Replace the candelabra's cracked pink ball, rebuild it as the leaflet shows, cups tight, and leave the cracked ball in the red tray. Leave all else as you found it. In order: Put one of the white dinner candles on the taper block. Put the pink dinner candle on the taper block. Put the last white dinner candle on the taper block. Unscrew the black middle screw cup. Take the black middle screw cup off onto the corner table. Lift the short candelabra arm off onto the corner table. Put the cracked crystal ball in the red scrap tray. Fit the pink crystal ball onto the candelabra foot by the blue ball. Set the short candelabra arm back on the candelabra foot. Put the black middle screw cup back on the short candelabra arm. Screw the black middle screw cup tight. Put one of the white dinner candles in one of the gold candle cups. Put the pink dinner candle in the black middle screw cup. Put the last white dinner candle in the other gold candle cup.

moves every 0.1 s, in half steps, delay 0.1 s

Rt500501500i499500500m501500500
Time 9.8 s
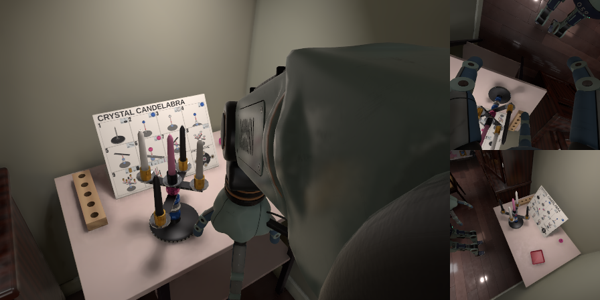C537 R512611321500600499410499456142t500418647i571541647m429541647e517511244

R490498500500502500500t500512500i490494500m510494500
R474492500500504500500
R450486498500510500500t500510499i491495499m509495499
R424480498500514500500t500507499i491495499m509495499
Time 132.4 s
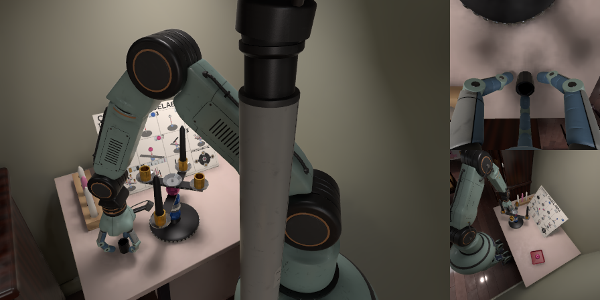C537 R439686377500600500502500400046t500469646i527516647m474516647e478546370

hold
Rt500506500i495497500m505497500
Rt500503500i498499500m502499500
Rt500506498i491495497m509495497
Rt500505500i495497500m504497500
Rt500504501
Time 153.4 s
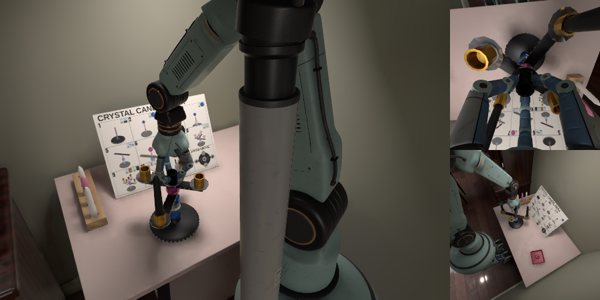C537 R473639404500600500401500513024t500480645i518509646m483511646e522516366

R499498502499608502500
R499498502499610502500
R499498502500608500500
R499498502500610500500
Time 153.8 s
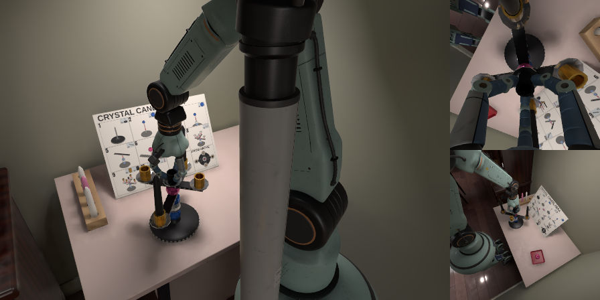C537 R473640404500600500441500581024t500480646i518509646m483510646e522516366

R499498502499608502500
R499498502499608502500i481492490
R500498500500608500500
R500498500500608500500
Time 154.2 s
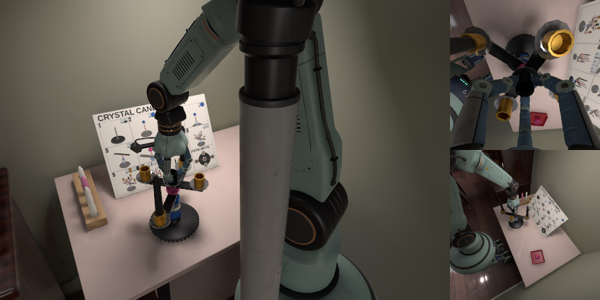C537 R473640404500600500519500598024t500480646i518509645m482510646e522516366

R500498500499608502500
R502498501499608502500
R500498500500608500500
R500500500500608500500
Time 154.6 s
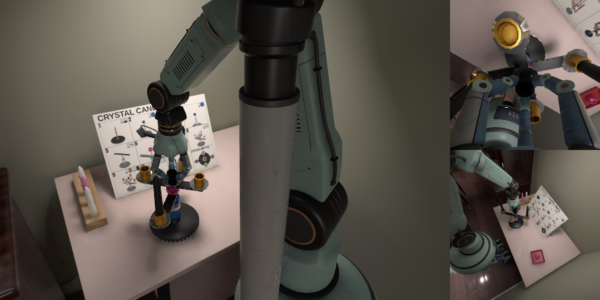C537 R473640404500600500584501554024t500480646i518509645m482510646e522516366

R500498500500608500500
R500498500500610500500
R500500500500600500500
R500498500500562500500
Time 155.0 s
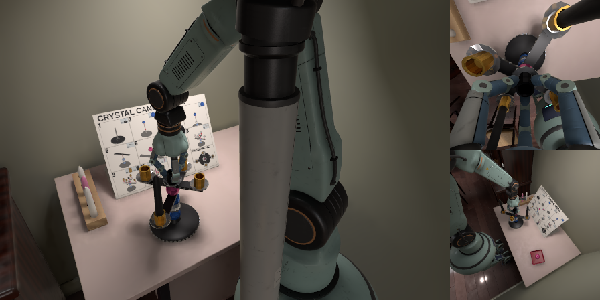C537 R473640404500600500597500476024t500480645i518510645m482510646e522516366

R500498500500522500500
hold
hold
hold
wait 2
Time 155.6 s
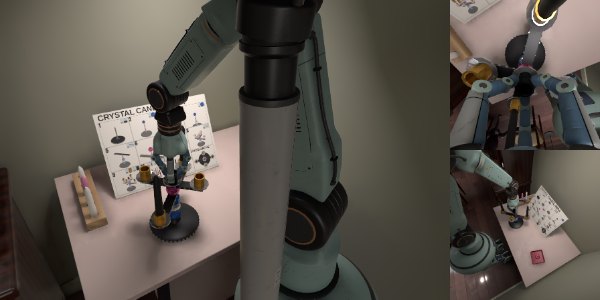C537 R473640404500600500591500459024t500480645i518510645m482510646e522516366

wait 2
Rt500507497i490496496m509494496
R500498500500496500500t500499500i499500500m501500500
R500498500500484500500t500498500i502501500m498501500
R500498500500466500500t500496500i503502500m497502500
R500498500500434500500i503501500m497502500
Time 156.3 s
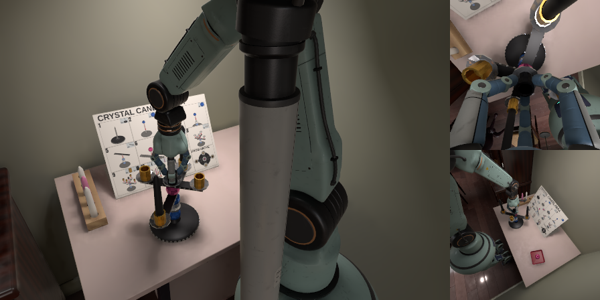C537 R473639404500600500594500467029t500478646i519511646m480511646e522516366

R500500500500406500500i502501500
R500500500503396499500t500498500i502501500m498501500
R500500500503390499500t500498501i502501500
R500500500500392500500t500497501i502501500m498501500
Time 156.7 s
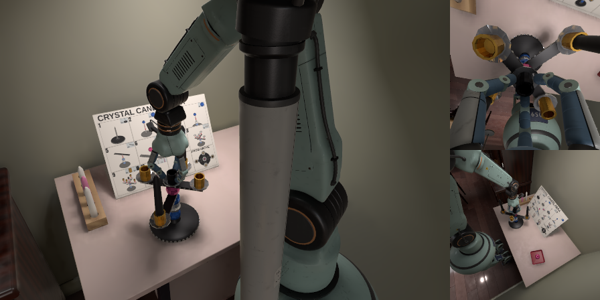C537 R473639404500600501593500536035t500475646i522512646m477513646e522516366

R500500500500392500500i502501500
R500500500501392498500
R500500500501390498500
R500500500500392500500
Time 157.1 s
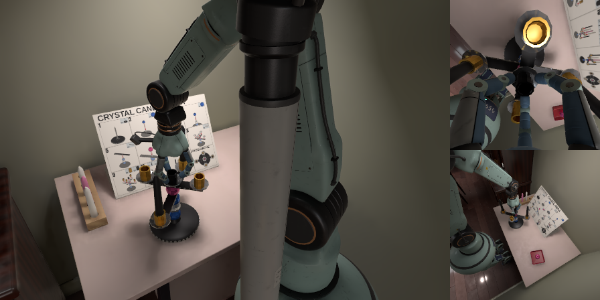C537 R473639404500600500538500592039t500472647i524513646m476514646e522516366

R500500500500390500500
R500500500501392498500
R500500500501390498500
R500500500500390500500
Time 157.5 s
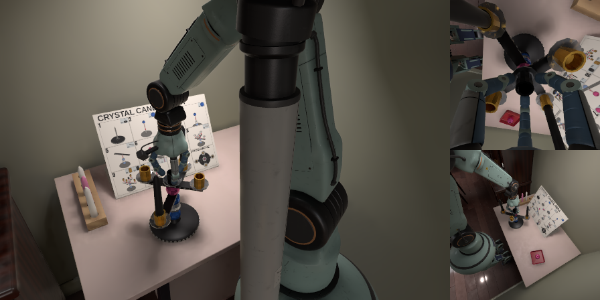C537 R473639404500600500458500591039t500472647i524514646m476514646e522516366

R500500500500390500500
R500500500501392498500
R500500500501392498500
R500500500501392498500
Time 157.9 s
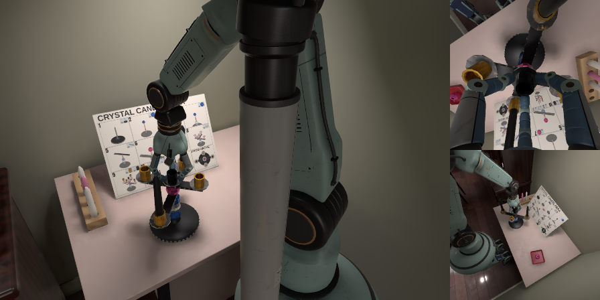C537 R473639404500600500405500530039t500472647i524514646m476514646e522516366

R500500500500394500500
R500500500500392500500
R500500500501392498500
R500500500501390498500
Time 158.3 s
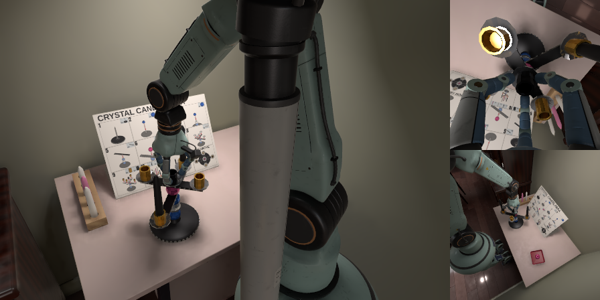C537 R473639404500600500412500452039t500472647i524514646m476514646e522516366

R500500500500390500500
R500500500500392500500
R500500500502392501500
R500500500502390501500
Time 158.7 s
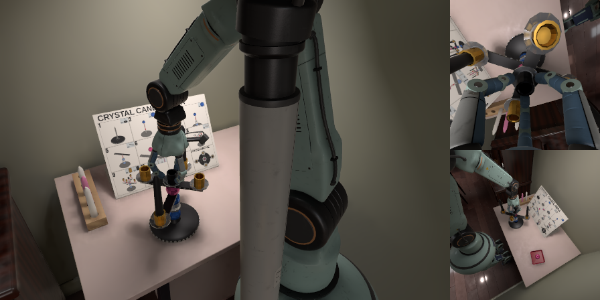C537 R473639404500600500475500403039t500472647i524514646m476514646e522516366

R500500500501396498500
R500500500501438498500
R500500500500478500500
hold
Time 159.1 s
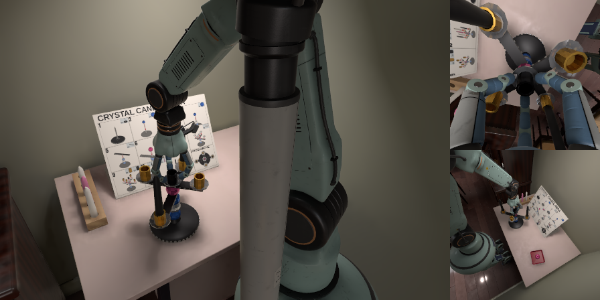C537 R473639404500600500534500406039t500472647i524514646m476514646e522516366

hold
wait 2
R500502500
hold
hold
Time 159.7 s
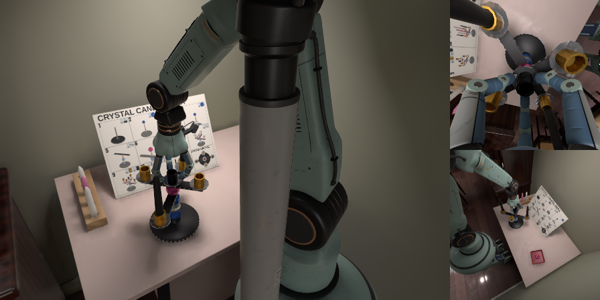C537 R473639404500600500534500406039t500472647i524514646m476514646e522516366

hold
Rt500505500i496498500m504498500
R500500500500502500500
Rt500505500m504498500
R500500500500502500500t500505500i496498500m504498500
Ri496498500m504498500
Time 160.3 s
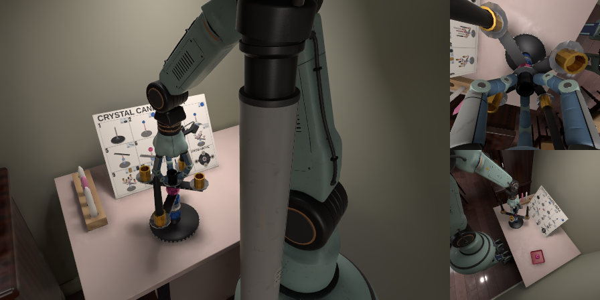C537 R473640404500600500534500406031t500477647i521512646m479512646e522516366

R500500500500506500500t500500499m504498500
R500500500500524500500t500513494i485492492m515491492
R500500500500546500500t500524487i472484481m528483481
R500500500500572500500t500529483i466481474m533480473
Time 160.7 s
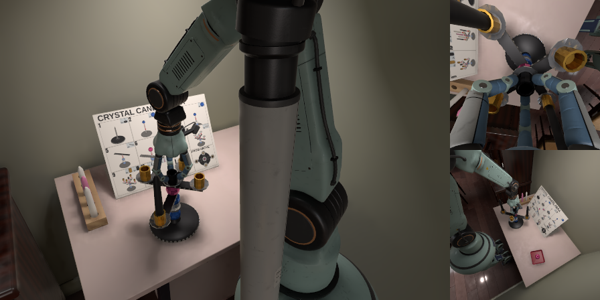C537 R473639404500600500526500403026t500479646i519510646m482511647e522516366

R500500500500588500500i467482475m532480475
R500500500499596502500t500527484i467483476m530480476
R500498500499598502500t500527484i465483474m531479475
R500498500500598500500t500528483i464483473m531478474
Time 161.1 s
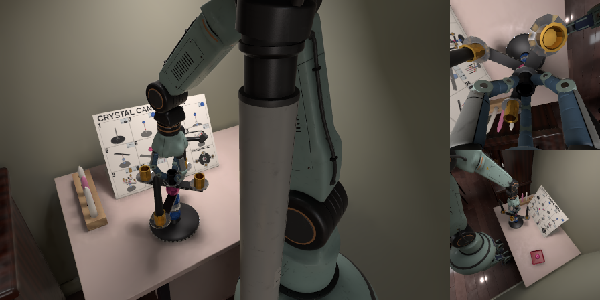C537 R473640404500600500465500406023t500481645i519509646m484512645e522516366

R500498500500596500500
R500498500499596502500
R500498500499596502500
R498498499499598502500
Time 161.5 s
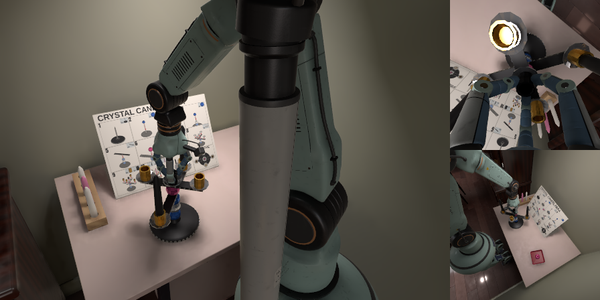C537 R473640404500600500412500453023t500481645i519509645m484511645e522516366

R498500499499598502500i464484473m530477474
R498498499499598502500
R498498499500594500500
R497500501500586500500
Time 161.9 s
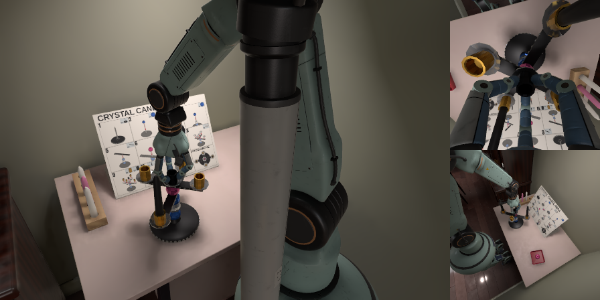C537 R473640404500600500403500524023t500481645i518509645m483511645e522516366

R497500501499576502500i464483473m532477473
R497498501499564502500
R497498501500550500500
R499500502502528501500
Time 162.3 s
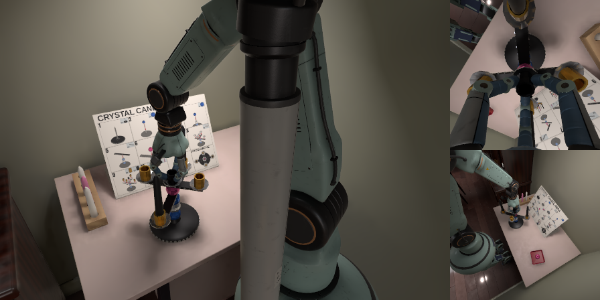C537 R473640403500600499432501573023t500481645i518509645m483511645e522516366

hold
hold
R497498501499522502500
R497498501499548502500
